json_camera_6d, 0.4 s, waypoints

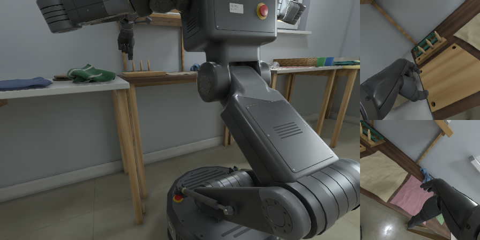R 241 -490 1009, 3 95 32, -42 -28 86, 96, tips 15 -12 123, 21 106 124, 4 106 125, -13 107 122, -28 104 102. L -268 -337 913, -2 95 32, 41 30 -86, 35, tips 15 -14 124, 15 -84 126, 6 -43 74, -10 -40 66, -21 -39 60. Base. Camera 848, -3 -95 -32
{"right": {"position": [0.241, -0.490, 1.009], "rotation": [-0.907, 0.162, -0.389, -0.420, -0.275, 0.865], "gripper": 0.096, "thumb": [0.015, -0.012, 0.123], "index": [0.021, 0.106, 0.124], "middle": [0.004, 0.106, 0.125], "ring": [-0.013, 0.107, 0.122], "little": [-0.028, 0.104, 0.102]}, "left": {"position": [-0.268, -0.337, 0.913], "rotation": [0.913, -0.117, 0.391, 0.408, 0.298, -0.863], "gripper": 0.035, "thumb": [0.015, -0.014, 0.124], "index": [0.015, -0.084, 0.126], "middle": [0.006, -0.043, 0.074], "ring": [-0.010, -0.040, 0.066], "little": [-0.021, -0.039, 0.060]}, "base": [0.000, 0.000, 0.000]}

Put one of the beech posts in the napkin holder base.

{"right": {"position": [0.241, -0.490, 1.009], "rotation": [-0.907, 0.162, -0.390, -0.421, -0.275, 0.865], "gripper": 0.096, "thumb": [0.015, -0.012, 0.123], "index": [0.021, 0.106, 0.124], "middle": [0.004, 0.106, 0.125], "ring": [-0.013, 0.107, 0.122], "little": [-0.028, 0.104, 0.102]}, "left": {"position": [-0.281, -0.376, 0.982], "rotation": [0.912, -0.158, 0.379, 0.410, 0.278, -0.869], "gripper": 0.020, "thumb": [0.015, -0.021, 0.124], "index": [0.015, -0.072, 0.125], "middle": [0.006, -0.043, 0.075], "ring": [-0.010, -0.041, 0.066], "little": [-0.021, -0.039, 0.060]}, "base": [0.000, 0.000, 0.000]}
